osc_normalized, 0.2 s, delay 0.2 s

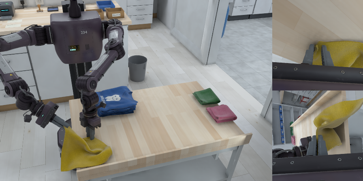R 670 -132 938, 43 74 -52, 0 -57 -82, 3. L 634 -27 815, 12 -8 -99, 87 50 7, 18. Base. Camera 1563 -74 1713, -79 24 -56, 28 96 2

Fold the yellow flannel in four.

[0.000, 0.000, 0.000, 0.000, 0.000, 0.000, 1.00, 0.008, 0.004, -0.004, 0.010, 0.006, 0.002, 0.89, 0.000, 0.000, 0.000]
